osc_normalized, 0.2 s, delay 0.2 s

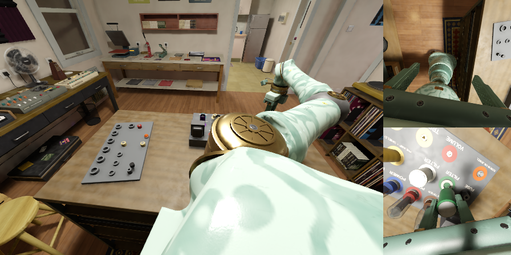R -112 -759 160, 0 0 -100, -57 -82 0, 35. L 409 13 376, 0 0 -100, 0 -100 0, 110. Base. Head -72 39. Camera 73 -74 549, 24 -74 -63, -95 -31 0

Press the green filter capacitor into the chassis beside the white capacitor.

[0.000, 0.000, 0.000, 0.000, 0.000, 0.000, 0.54, 0.000, 0.000, 0.000, 0.000, 0.000, 0.000, -1.00, 0.000, 0.000, 0.000, 0.000, 0.000]
